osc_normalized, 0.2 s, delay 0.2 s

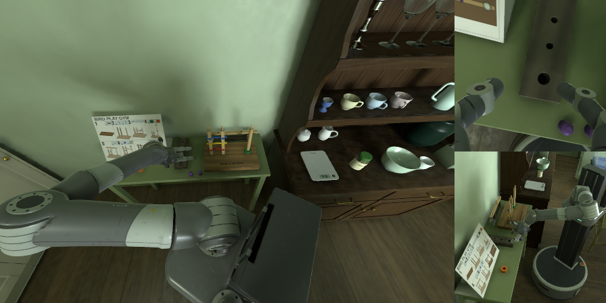R 536 -250 897, 29 -42 -86, -74 -66 7, 66, tips 0 -45 176, 30 123 159, 0 44 178, -30 125 157. Base. Head -62 52. Camera -25 91 1687, 29 -54 -79, -88 -47 0

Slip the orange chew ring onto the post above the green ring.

[0.241, 0.157, -0.061, -0.045, -0.066, 0.182, 0.13, 0.000, 0.000, 0.000, 0.000, 0.000, 0.000, 0.000, 0.000, 0.000, 0.000, 0.000, 0.000, 0.000, 0.000, 0.000, 0.000, 0.000]
